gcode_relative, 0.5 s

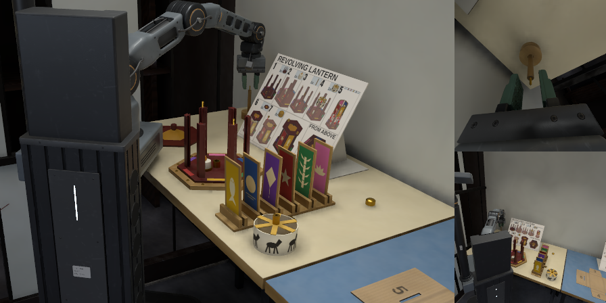R 596 -313 925, 1 0 -100, -25 97 0, 30. Base. Camera -1350 -533 1449, 92 14 -37, 16 -99 2

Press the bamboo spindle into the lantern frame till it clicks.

G91 G1 X-0.2 Y0.0 Z-4.5 A0.0 B0.0 C0.0 S0.0
